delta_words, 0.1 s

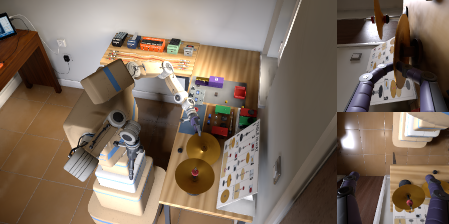R -161 1133 665, 0 100 0, 26 0 97, 126, tips 0 -74 146, 0 74 147. L 156 1389 998, 24 2 -97, 0 100 2, 0, tips 0 12 143, 0 0 143. Base. Camera 1467, -1 76 64, 100 2 0

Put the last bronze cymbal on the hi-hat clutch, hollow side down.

L right 1 up 19 near 1 tipnear 8 tipright 2t500475486i500532474
